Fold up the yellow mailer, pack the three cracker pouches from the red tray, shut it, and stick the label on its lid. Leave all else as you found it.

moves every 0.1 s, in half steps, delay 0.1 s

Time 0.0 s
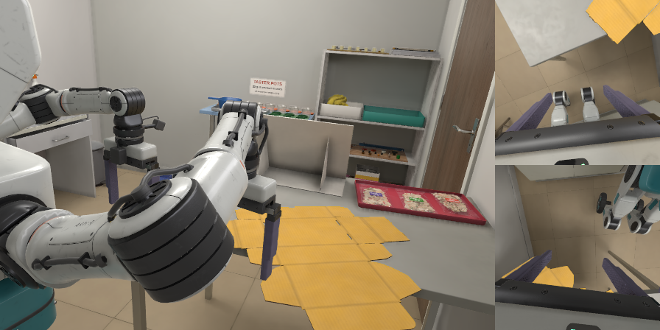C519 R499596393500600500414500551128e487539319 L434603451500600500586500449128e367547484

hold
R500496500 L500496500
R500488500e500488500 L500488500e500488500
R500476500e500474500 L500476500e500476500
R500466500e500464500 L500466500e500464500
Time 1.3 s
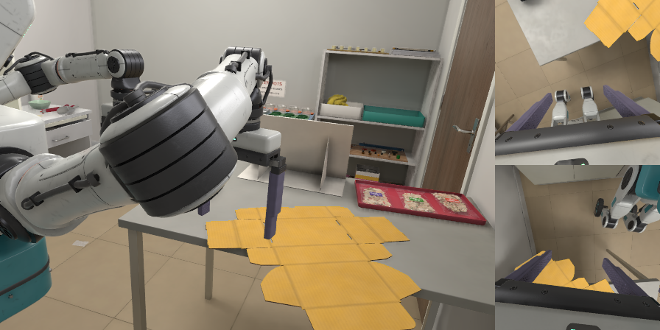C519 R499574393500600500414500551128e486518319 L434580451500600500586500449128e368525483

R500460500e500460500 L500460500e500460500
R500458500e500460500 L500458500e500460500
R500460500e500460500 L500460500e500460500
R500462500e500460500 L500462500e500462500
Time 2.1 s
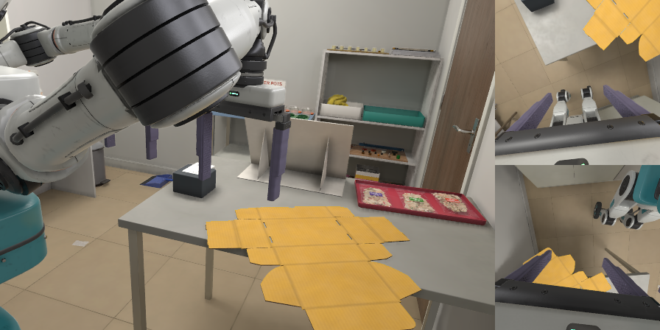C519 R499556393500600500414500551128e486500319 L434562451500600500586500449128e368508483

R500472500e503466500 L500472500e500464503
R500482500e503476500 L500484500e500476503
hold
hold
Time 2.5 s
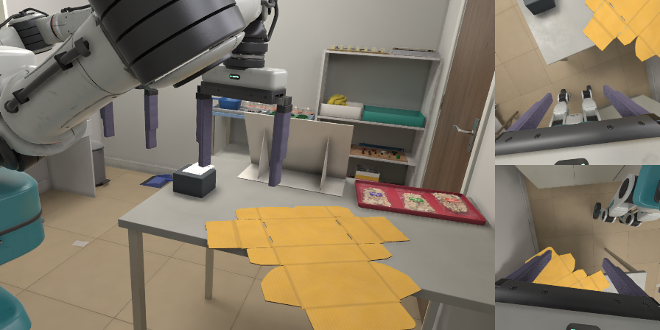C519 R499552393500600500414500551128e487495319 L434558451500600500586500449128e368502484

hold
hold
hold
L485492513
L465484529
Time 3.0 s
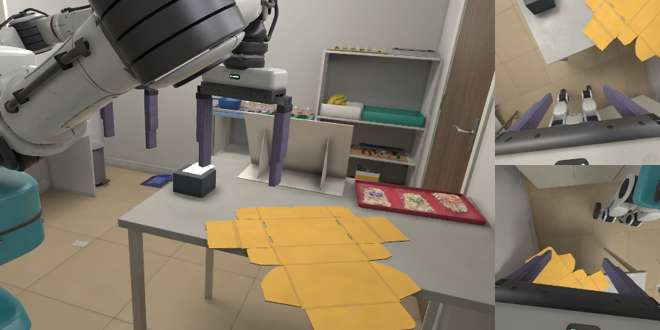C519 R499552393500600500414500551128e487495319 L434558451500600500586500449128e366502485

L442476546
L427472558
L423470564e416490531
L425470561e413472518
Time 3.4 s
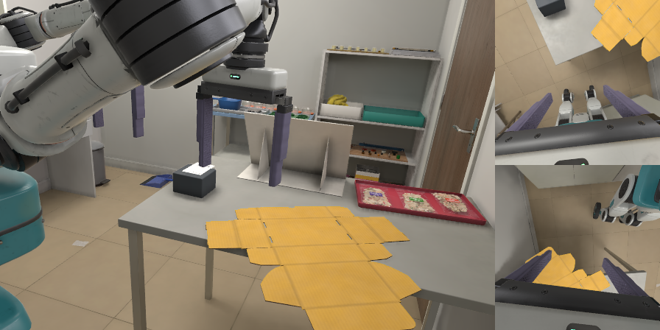C519 R499552393500600500414500551128e487495319 L421553462500600500586500449128e350501492

L439476549e427474509
L456482534
L478492518
hold
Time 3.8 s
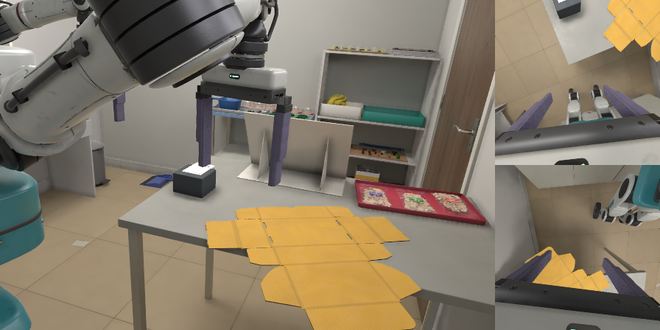C519 R499552393500600500414500551128e487495319 L409548472501600500586499449128e339498494

L500500500
hold
hold
R500500500500498500500
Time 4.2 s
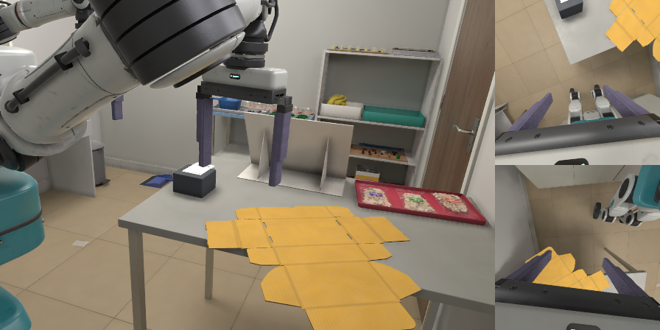C519 R499552393500600500414500551128e487495319 L409548472500600500586500449128e339498493

R502502501502496501500
R503504500503490502500
R504506501506484505500
R506510502509480505500e504526488
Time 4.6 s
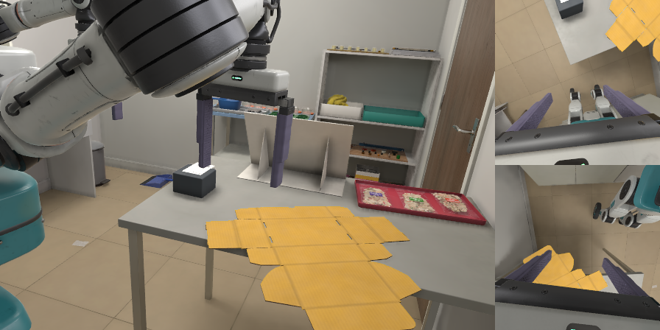C519 R499553393499600502411498546128e487496319 L409548472500600500586500449128e339498493

R506512505509474505500
R505514506511466506500
R504516511514462505500
R503518515515456504500e515548497
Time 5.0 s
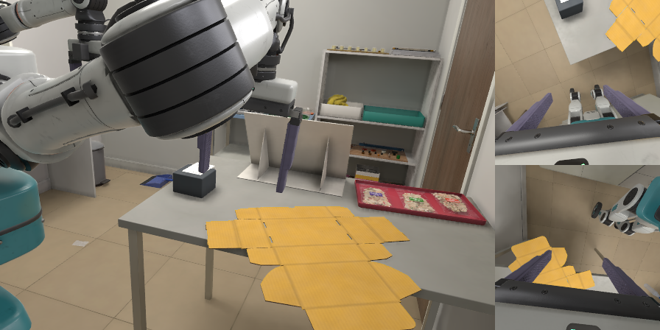C519 R501556394492599510403490521128e489506316 L409548472500600500586500449128e339498494

R501520521516450502500e520556503
R500522530519444502500e521556509
R497522536520438500500e524554518
R493520542520432498500e526550525
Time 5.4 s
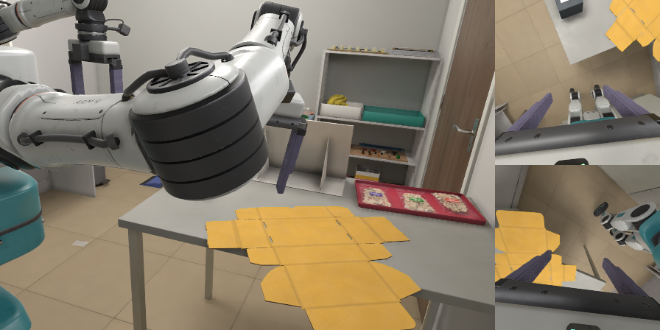C519 R501561400484597519403489477128e494518318 L409548472500600500586500449128e339498493

R490516548521428493500e530546533
R487514553520426490500e528542542
R483510558523422487500e528534549
R481506561521420486500e527524554 Le500500500
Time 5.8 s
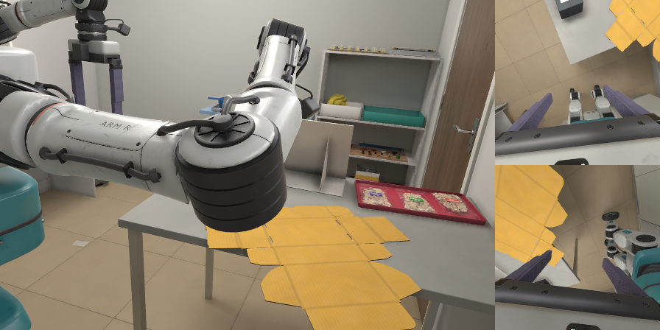C519 R498564412478595523431502428128e500527327 L409548472500600500586500449128e339498493

R482500562519420482500e527512559
R481492564518416476500e525500565 Le497498500
R482492559515418474500e519490563 Le498500499
R484488553514422473500e515484559
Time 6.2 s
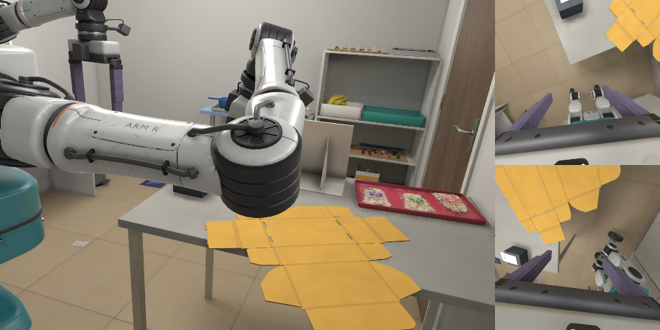C519 R494563425479595522487519403128e506527341 L409548472500600500586500449128e339498493

R486484550512424471500e512476557 Le498496499
R489482544509428472500e507468556
R492478539506434472500e504464551
R496478535504440472500e500460546
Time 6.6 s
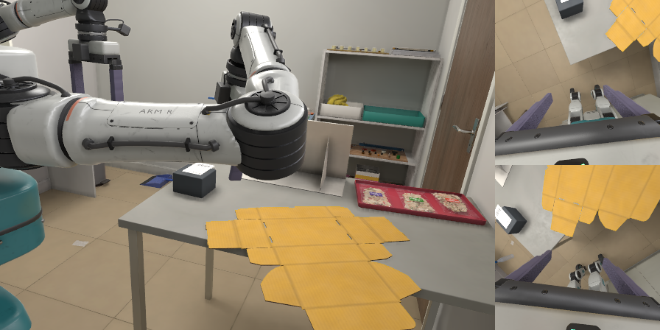C519 R491559435489598519544522413128e508521353 L409548472500600500586500449128e339498493

R501478528501446473500e497458536
R503478522500452474500e496462532
R502480520500458477500e494464528
R505482516498466480500e494470521
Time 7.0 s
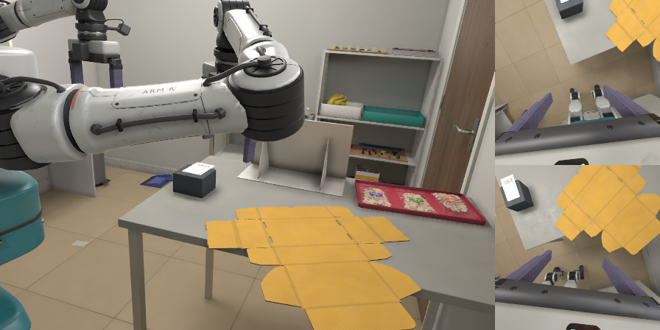C519 R492554441501599516576510435128e507513361 L409548472500600500586500449128e339498493

R506484512498474483500e493472515
R504488508497480488500e495480509
R502492504499486492500e496486505
R503496502
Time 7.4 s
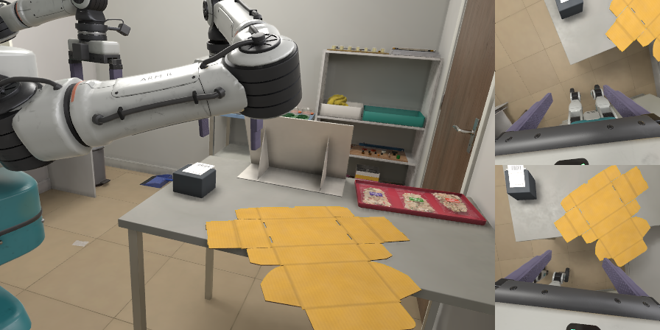C519 R493552443509598515586500449128e506508363 L409548472500600500586500449128e339498493

R502498501
hold
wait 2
B500500504
B500500513
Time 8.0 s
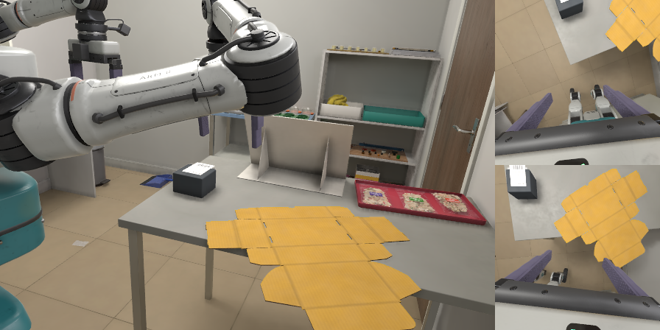C519 R493551443509598515586500449128e506508364 L409548472500600500586500449128e338498493

B500500525
B500500537
R498500503 L497500500 B500500547
R498500503500498500500 B500500555
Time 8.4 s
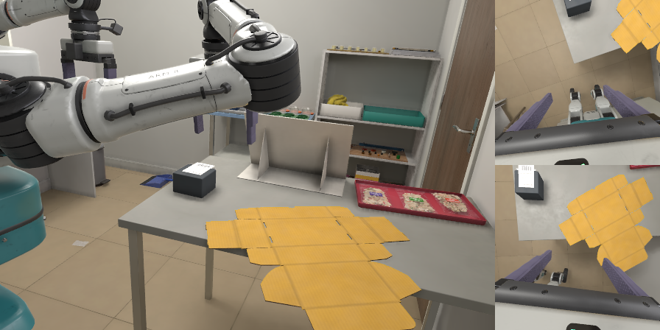C519 R487551453507598516590500457128e507508378 L401548475500600500590500457128e327498489

B500500562
B500500568
B500500573
L499500502 B500500577
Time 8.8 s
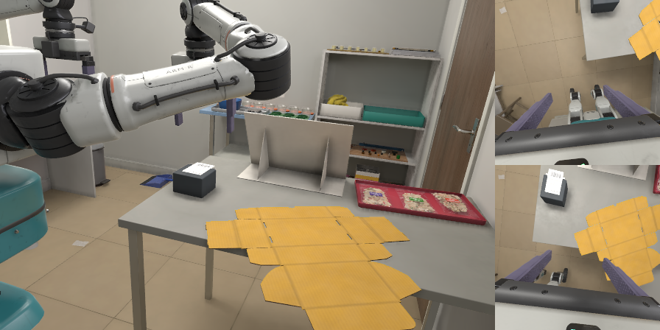C519 R471551474504598517597500476128e505508406 L382548478500600500597500475128e306498477

B500500578
B500500578
B500500575
B500500571
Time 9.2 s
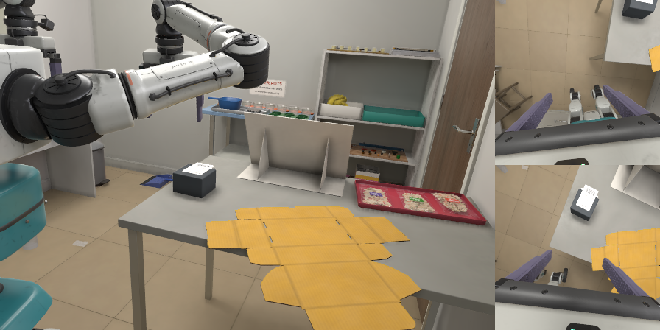C519 R446551495500598517600500500128e495508436 L358548478500600500600500499128e285498459

B500500566
B500500560
L501500498 B500500551
B500500542
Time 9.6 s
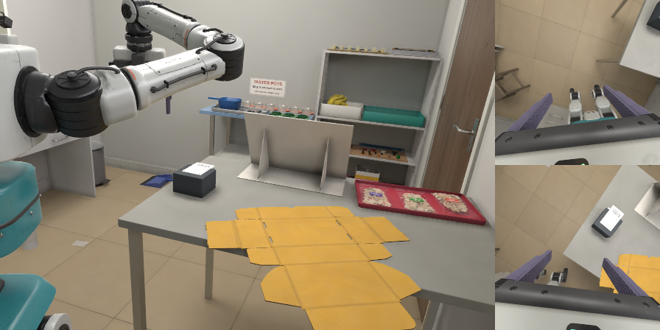C519 R425551506497598517599500517128e486508453 L342548474500600500599500517128e274498445

B500500532
R503500500 B500500520
L502500501 B500500509
R503500500500502500500 B506500507
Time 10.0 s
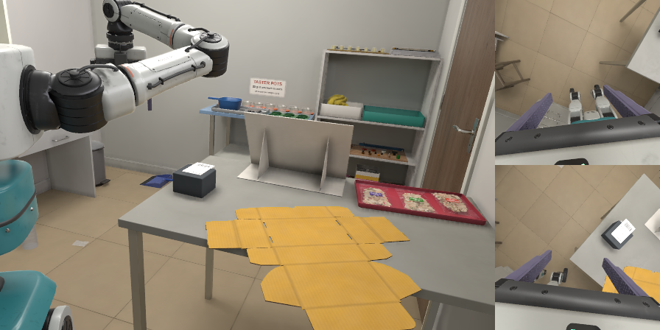C519 R412551511495598517596500527128e478508465 L332548470500600500596500527128e268498435

B517500516
B531501529
B544502541
B553502549
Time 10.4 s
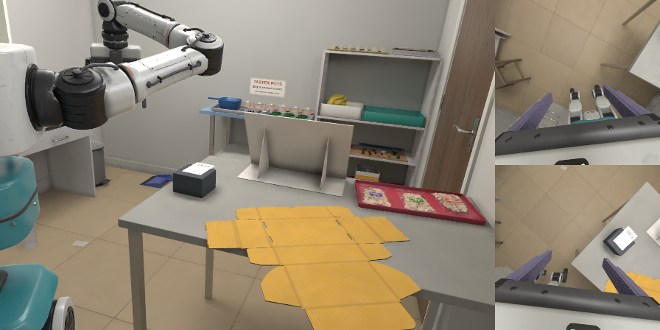C519 R401551521494598517595500532128e467508485 L324548476500600500594500533128e261498438

R496502502 B558503555
R497502500500498500500 B560503557
B558503555
R500498500500500500500 L498500499 B552502550
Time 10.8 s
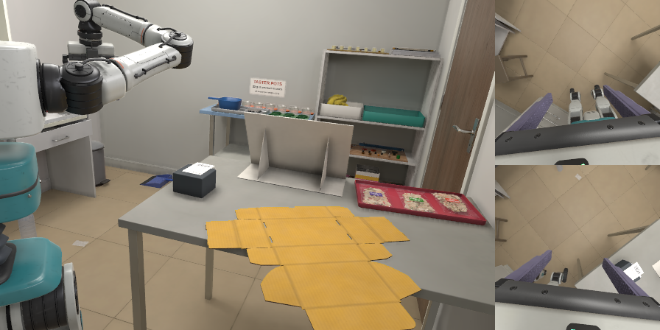C519 R368552549491598515588500548128e439508523 L300548491500600500588500548128e244498442

B543502542
R502498497 B532501531
B519501517
R505498496 L504498498
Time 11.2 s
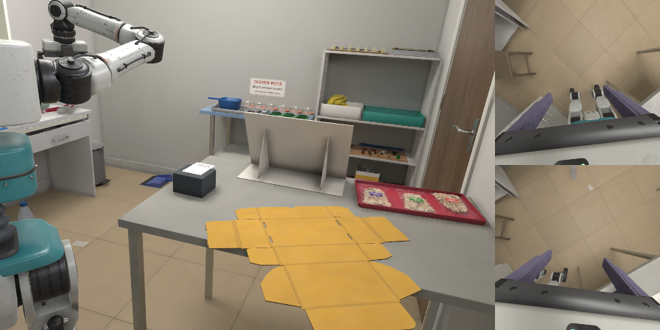C519 R343552564490599514581500558128e420508543 L282549499500600500582500558128e234498443

B502500498
L504498498 B506500494
B512500492
B517500489
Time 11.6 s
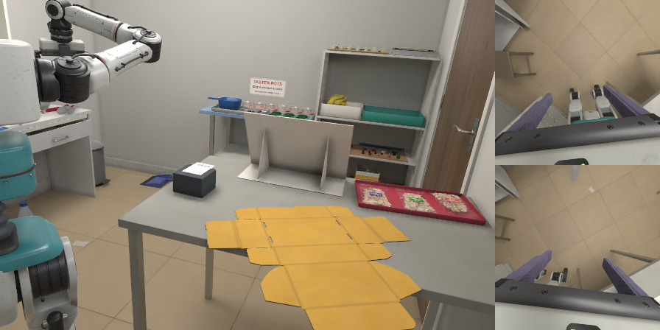C519 R343551565490598514582500557128e420508544 L282548501500600500582500557128e232498447

B521499487
B525499484
B529499481
B533500478
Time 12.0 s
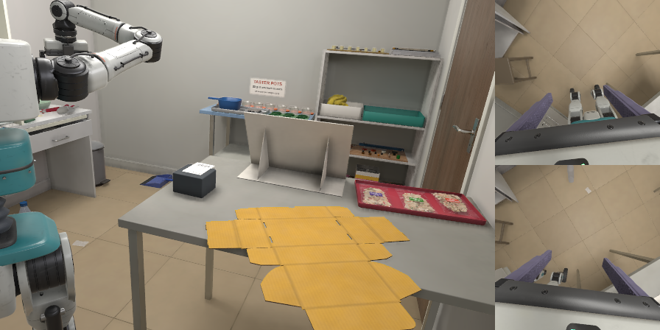C519 R344551572490598515584500554128e420508548 L280548510500600500584500554128e229498457

R502502501 B537500475
B541499473
L502500501 B544498471
B547498468
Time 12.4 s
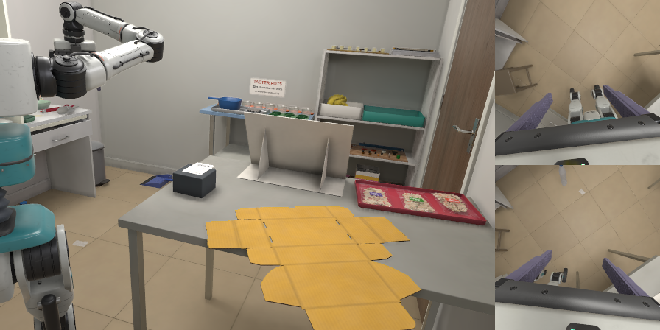C519 R346551585491598515588500548128e420508556 L277548528500600500588500548128e223498479

B551499466
B554499464
B557498462
B560497460
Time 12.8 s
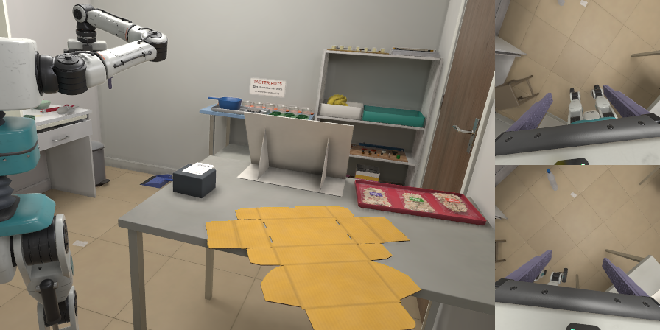C519 R350551603493598516592500539128e421508566 L276548554500600500592500538128e217498511

B562497458
B564497456
B566498455
B569498454
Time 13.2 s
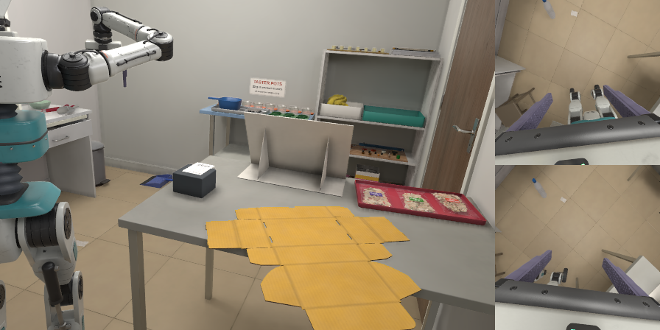C519 R359551628495598517597500525128e425508583 L279548590500600500597500525128e214498561

B570497453
B572496452
B573497452
B574497451
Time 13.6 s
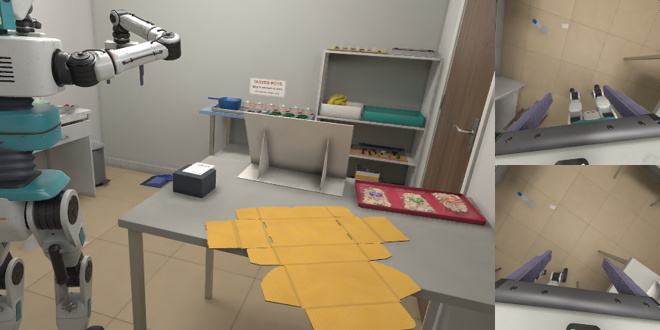C519 R370551648498598517599500512128e429508593 L285548620500600500599500512128e217498595

B574497450
B574496450
B575496450
B575496450
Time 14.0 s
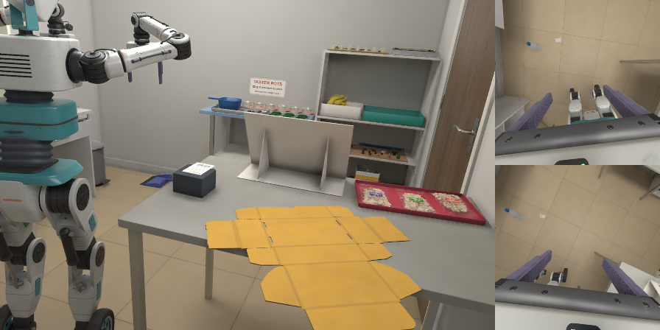C519 R388551673501598518600500495128e438508611 L300548660500600500600500495128e230498652

B575497450
B574497450
B573497451
B571497452
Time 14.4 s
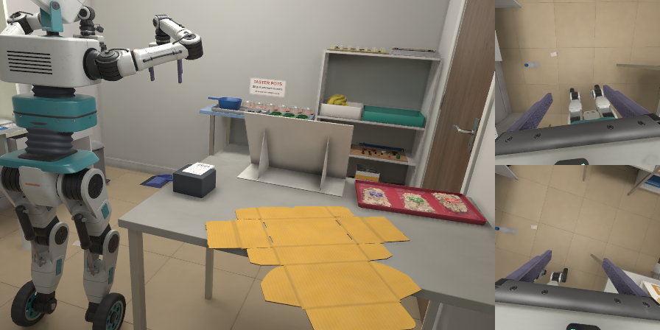C519 R406551691503598517598500482128e445508620 L317548689500600500598500482128e244498686

B570497453
B569497453
B567497455
B565497456
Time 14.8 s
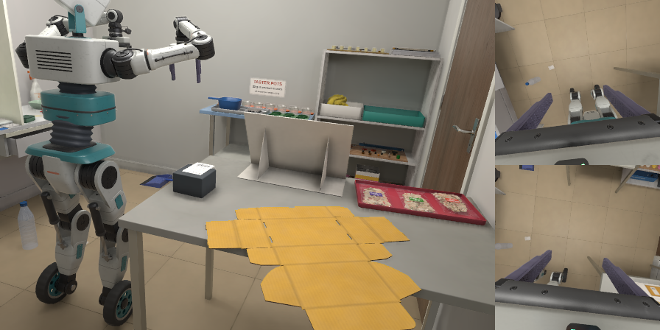C519 R430551708506598517594500466128e458508633 L342548721500600500594500466128e272498734

B563497458
B561498460
B558498462
B554498463
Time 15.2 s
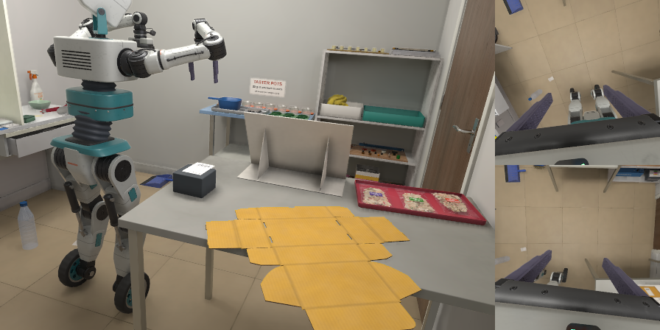C519 R448551718507598516590500456128e467508639 L362548741500600500590500456128e291498757

B551498465
B548499467
B545499470
B542499472
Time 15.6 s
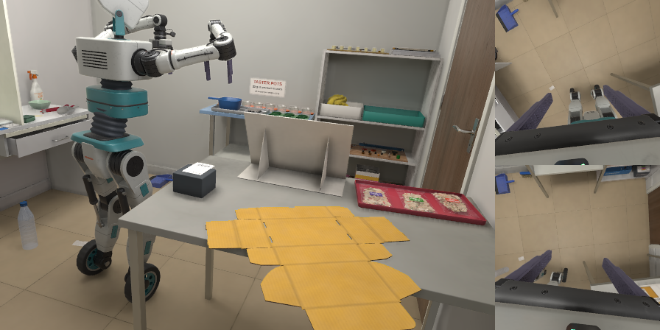C519 R468552725509598515584500445128e478508646 L386548758500600500584500445128e319498785

B538499475
B534499478
B529500480
B525500482
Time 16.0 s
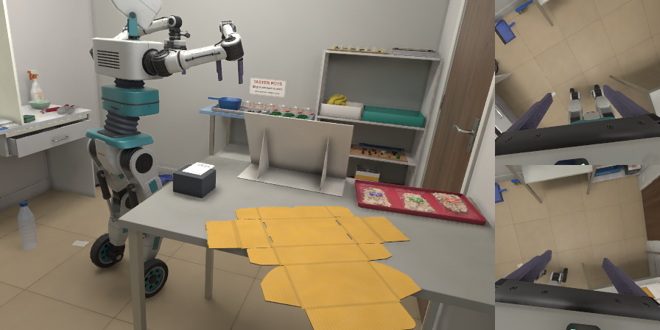C519 R481552729510598514580500439128e485508649 L401548768500600500579500439128e336498799

R499498502 B522500485
B518500489
B513500492
R498500499 B508500494
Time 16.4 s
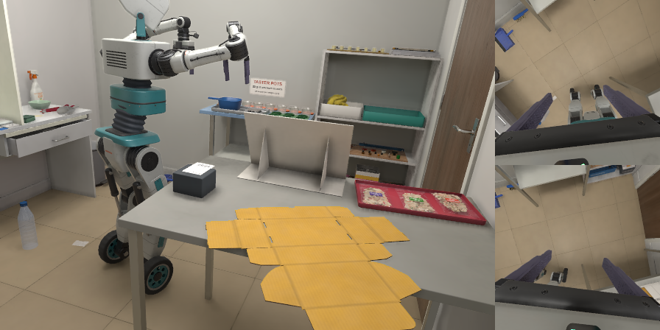C519 R489551731511598513577500436128e489508651 L411548774500600500577500436128e345498806

B504500497
hold
L499500502
hold
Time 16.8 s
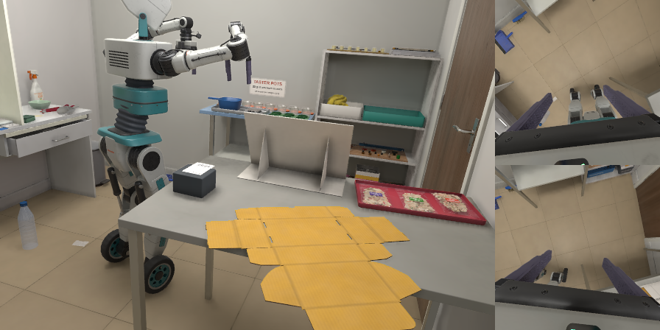C519 R490551731511598513576500435128e489508651 L412548774500600500576500435128e347498807

hold
hold
B502500498
B506500494
B513500489
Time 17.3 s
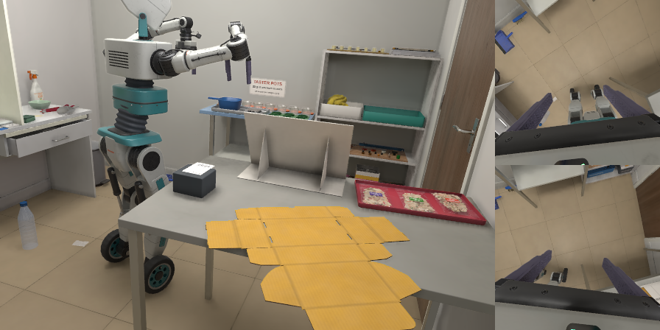C519 R490551731511598513576500435128e489508651 L412548774500600500576500435128e347498807

B520500483
B527499477
B533499472
L503500500 B539499467
